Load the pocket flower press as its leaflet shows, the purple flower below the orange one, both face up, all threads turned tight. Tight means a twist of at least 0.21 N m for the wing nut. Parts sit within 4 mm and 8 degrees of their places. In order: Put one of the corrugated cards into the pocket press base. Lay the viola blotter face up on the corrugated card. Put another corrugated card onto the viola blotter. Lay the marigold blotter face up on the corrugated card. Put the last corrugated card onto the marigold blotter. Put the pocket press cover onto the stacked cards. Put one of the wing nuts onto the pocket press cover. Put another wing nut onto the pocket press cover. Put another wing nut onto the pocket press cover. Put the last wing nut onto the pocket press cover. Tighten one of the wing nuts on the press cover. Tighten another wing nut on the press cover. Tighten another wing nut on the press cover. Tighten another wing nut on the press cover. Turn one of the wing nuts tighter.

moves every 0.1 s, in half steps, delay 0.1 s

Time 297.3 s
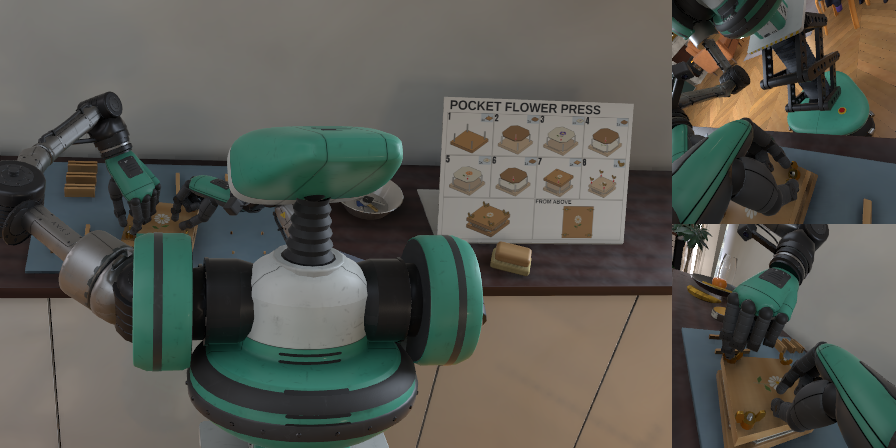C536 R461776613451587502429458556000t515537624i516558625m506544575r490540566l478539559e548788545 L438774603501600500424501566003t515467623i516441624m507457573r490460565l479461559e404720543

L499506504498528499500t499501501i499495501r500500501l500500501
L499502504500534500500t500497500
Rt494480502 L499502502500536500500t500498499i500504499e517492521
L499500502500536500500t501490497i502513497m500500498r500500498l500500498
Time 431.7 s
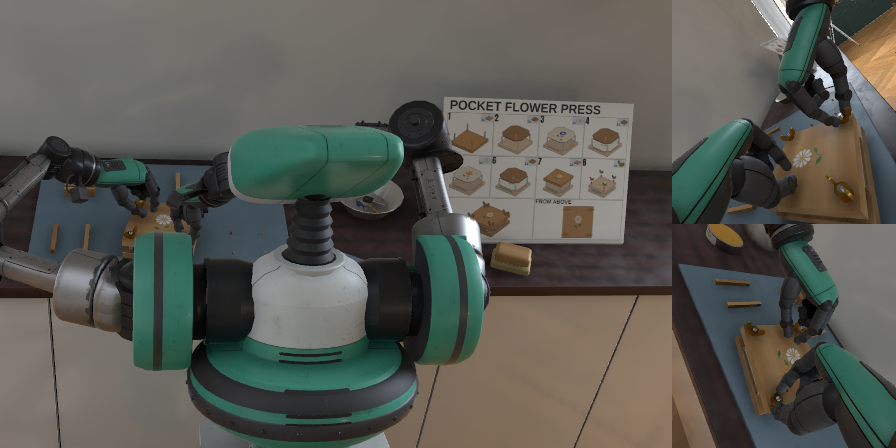C536 R464775602500600500436500577002t512534624i517558625m507544568r490541560l478541554e560697581 L443774619537591518418541460000t515463624i516443625m506456574r490460566l479461559e394730523

R498502501500534500500
R499502504500536500500
R498502501500536500500 Lt499518504
R498502501500536500500e475514499
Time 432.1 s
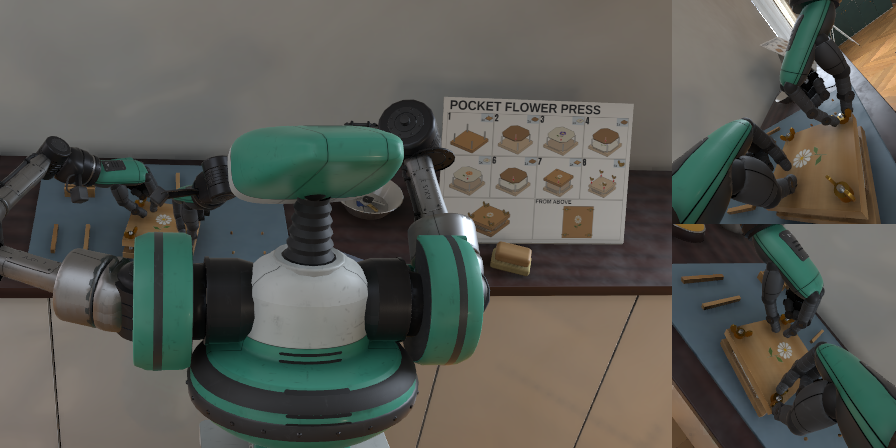C536 R464775602500600500455500589002t512534624i517558625m507544568r490541561l478541554e556696580 L443774619537591518418541460000t515463624i516443625m506456574r490460566l479461559e394730523

R497502503501536498500e478528506 Lt499518503
R497502503501534498500e478534506
R498502501500522500500 Lt499519502
L500522500
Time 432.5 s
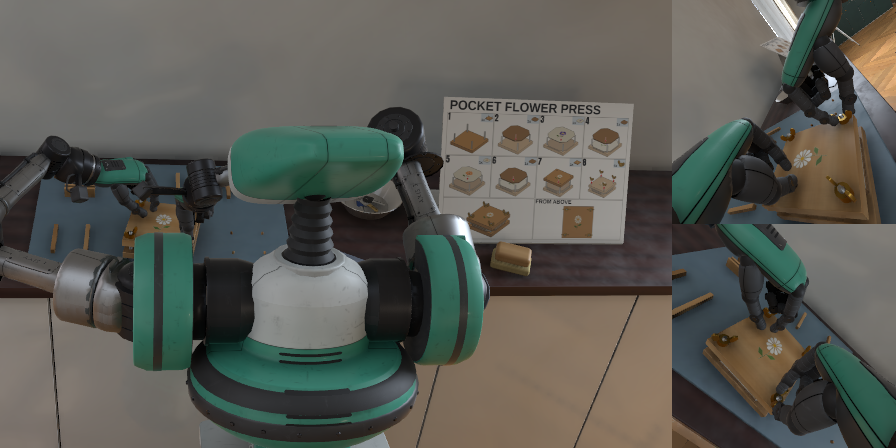C536 R464775602500600500479500598002t512534624i517558625m507544568r490541561l478541554e551701581 L443774619537591518418541460000t515463625i516443625m506456574r490460566l479461559e394731523

hold
hold
R497502503500516500500e487514501 Lt498518502
R497502503500530500500e482530503
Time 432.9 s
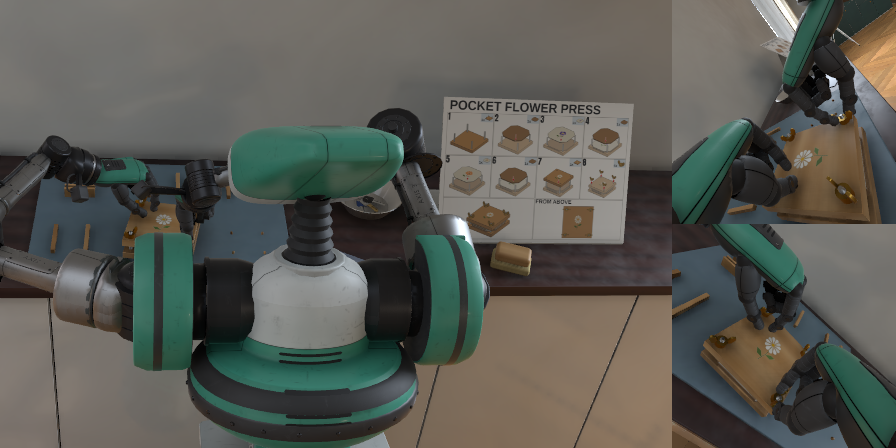C536 R464775602500600501483499599002t512534624i517558625m507544568r490541561l478541554e550702581 L443774619537591518418541460000t515464625i516443625m506456574r490460566l479461559e394730523

R497502503500536500500e479534502
R497502503501536498500e475540501
R497502503501536498500e473538499
R497502503500536500500e474536497
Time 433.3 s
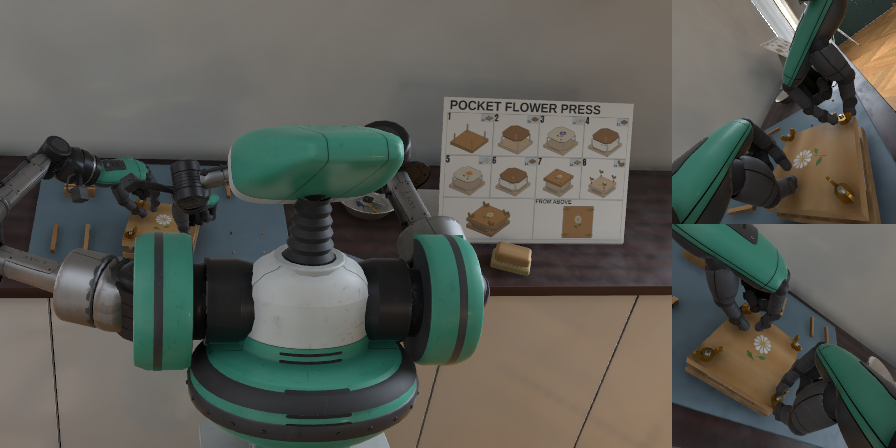C536 R464775602500600500506500600002t511534624i517558625m507544568r490541561l478541554e547708581 L443774619537591518418541460000t515464624i516443625m506456574r490460566l479461559e394730523

R497502503500538500500e472538495
R499502504500536500500t511509498i500493498m500500499r499500499e472538495
R499502502501522498500t508509498i500491497r499501498
Rt509510498i500491497m500500498l500500499 Lt499517502
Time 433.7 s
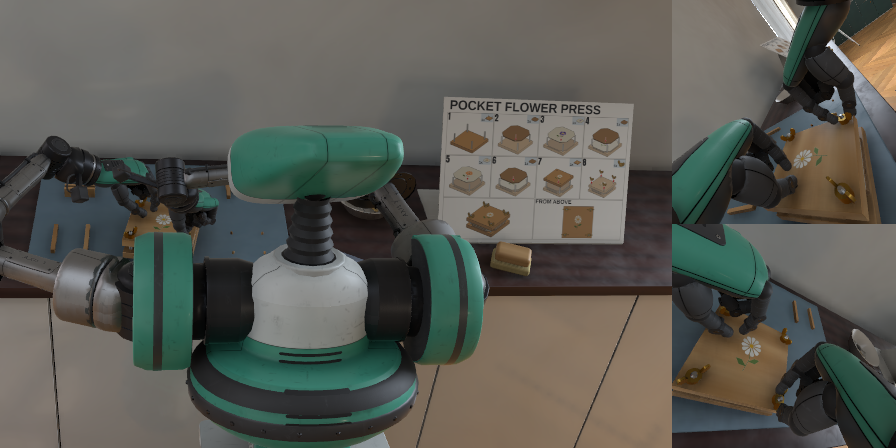C536 R464776602500600501531499595001t506535623i517557625m507544567r490541560l478541554e541717581 L443774619537591518418541460000t515464624i516443625m506456574r490460566l479461559e394731523

Rt510511497i501490496m500501497r500501498l500501498
Rt511511498i501490497r500501498 L499520498
R499500502500504500500t511510498i501491497m500501498r500501498l500501498 Lt498517503
R499500502500518500500t510510498r500501498e487518494 L498520499
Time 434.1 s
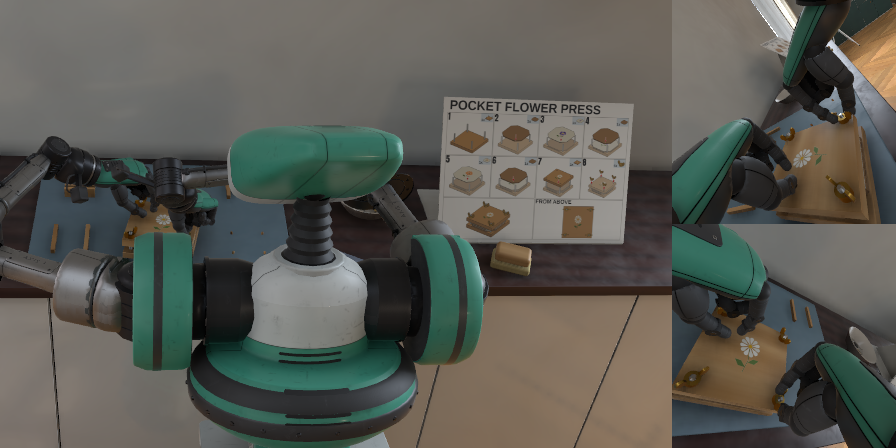C536 R464776602500600501531499595001t505535623i517557625m507545564r490543558l478542552e540717581 L443774619537591518418541460000t515464623i516443625m506456574r490460566l479461559e394731523

R499500502498528499500t510509498m500500499
R499502502498522499500t511508499i500492497e483520493 L499522498
Ri499493497m500500499
Rt512507500i499494498
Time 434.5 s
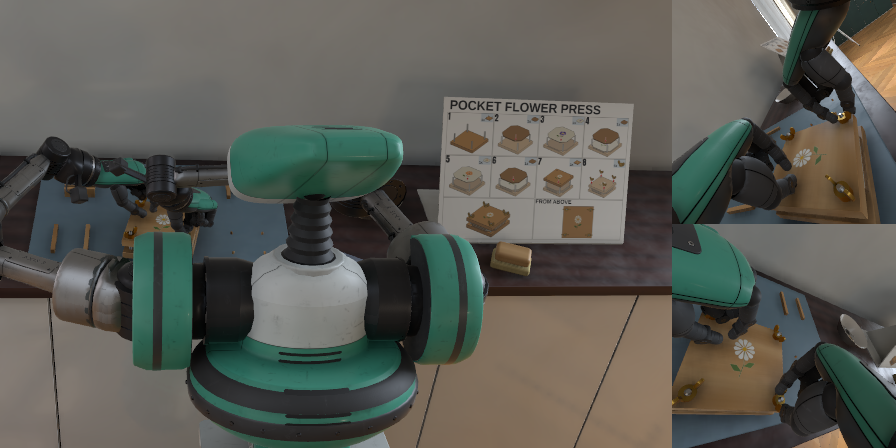C536 R464776602500600500544500590000t503535622i518556625m507545563r490543556l478542551e538720579 L443775619537591518418541460000t515463623i516443625m506456574r490460566l479461559e394730523

L500520500
R502500501501500498500t513506500m500500501
R502500501501488498500t513505500i500496498r500499501l501499501
R504502501498474499500t512504501i499497499m500499502
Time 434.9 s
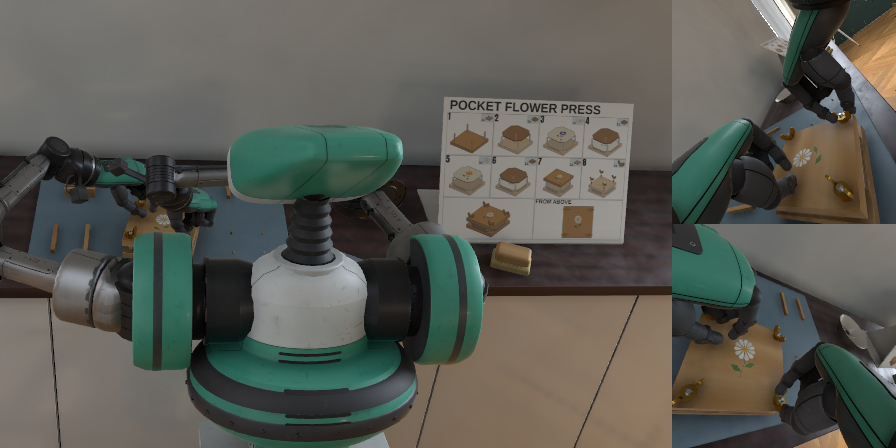C536 R463776602500600501542499591001t503535623i517557625m507545563r490543556l478542551e538721579 L443775619537591518418541460000t515463623i516443625m506456574r490460566l479461559e394731523

R504502501498466499500t512503500i499498499m500499503r500499502l501499502
R504500501500466500500m500500502 Lt498518504
R502502501500466500500t509501500i499500499m500500502r500499502l501499502e534506513
R501502502500464500500t508500501i499502500m500501504r500499504l501498503
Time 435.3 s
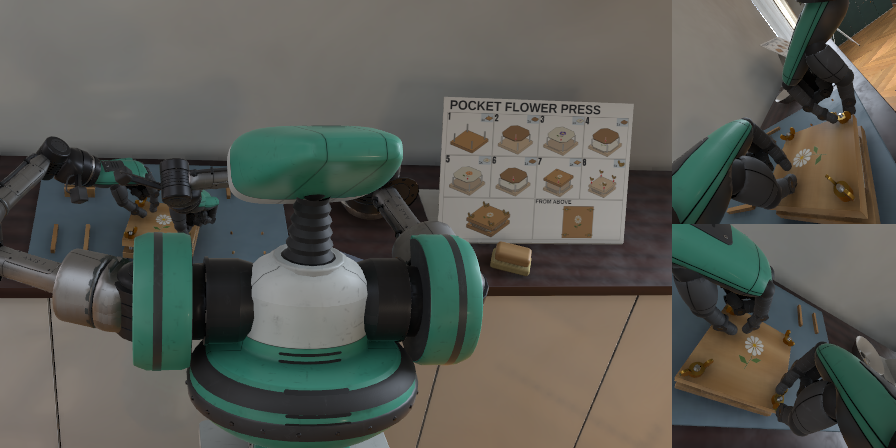C536 R464776602500600501518499598002t508534623i517557625m507544566r490542558l479541553e544720582 L443774619537591518418541460000t515463624i516443625m506456574r490460566l479461559e394731523

R501500502498464499500t507493501i498509500m500499507l500499505e532512513 Lt498519503
R501496502498468499500t506497501i498506501e530518512
R499490502500480500500t505491500i498511500m499499504r500500502l500500503
R499482504t504493500i499509500r500500502
